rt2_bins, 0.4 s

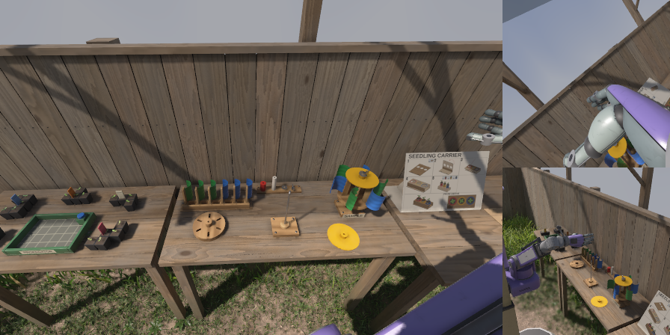R 369 -384 657, 83 53 -15, 55 -83 10, 93, tips 15 -10 122, 21 103 119, 4 105 123, -13 105 119, -28 102 98. Base. Camera 39 157 875, 77 -12 -63, -15 -99 0

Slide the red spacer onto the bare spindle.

0 128 129 128 128 128 128 0 128 128 128 128 128 128 128 128 128 128 128 128 128 128 128 95 190 121
